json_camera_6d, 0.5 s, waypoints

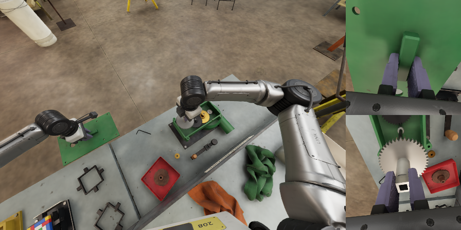R 61 1 518, 0 43 90, 55 75 -36, 18. L -427 102 570, 0 43 90, 54 76 -36, 18. Base. Camera 753, 0 -43 -90
{"right": {"position": [0.061, 0.001, 0.518], "rotation": [0.837, -0.494, 0.236, 0.547, 0.754, -0.363], "gripper": 0.018}, "left": {"position": [-0.427, 0.102, 0.570], "rotation": [0.842, -0.487, 0.232, 0.540, 0.761, -0.360], "gripper": 0.018}, "base": [0.000, 0.000, 0.000]}

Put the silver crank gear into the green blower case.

{"right": {"position": [0.085, -0.007, 0.539], "rotation": [0.838, -0.494, 0.234, 0.546, 0.756, -0.362], "gripper": 0.000}, "left": {"position": [-0.427, 0.100, 0.569], "rotation": [0.841, -0.488, 0.234, 0.541, 0.760, -0.359], "gripper": 0.000}, "base": [0.000, 0.000, 0.000]}
